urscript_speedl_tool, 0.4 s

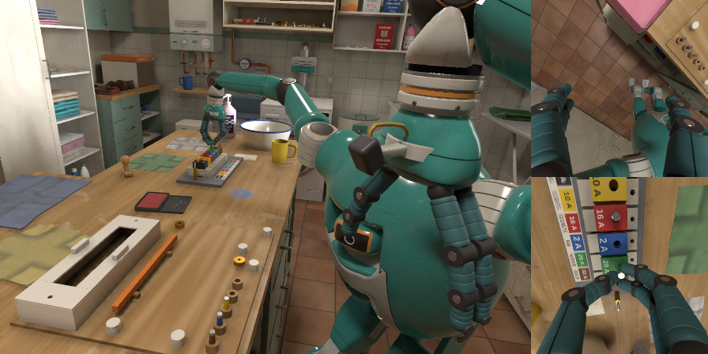R -193 381 1340, -8 100 2, -98 -8 19, 0, tips 0 -9 145, 12 10 147, -12 5 145. L 140 193 288, 0 100 0, -46 0 89, 126, tips 0 75 145, 12 -74 147, -12 -74 147. Base. Camera 485, 2 36 93, 100 -5 0

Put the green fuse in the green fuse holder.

speedl(in_tool([0.000, -0.003, 0.037, 0.00, 0.00, 0.00]), a=5) # right
rq_move(255) # right
set_thumb([0.000, 0.000, 0.000]) # right
set_index([0.000, 0.000, 0.000]) # right
set_middle([0.000, 0.000, 0.000]) # right
speedl(in_tool([0.000, 0.000, 0.000, 0.00, 0.00, 0.00]), a=5) # left
rq_move(0) # left
set_thumb([0.000, 0.000, 0.000]) # left
set_index([0.000, 0.000, 0.000]) # left
set_middle([0.000, 0.000, 0.000]) # left
set_base([0.000, 0.000, 0.000])
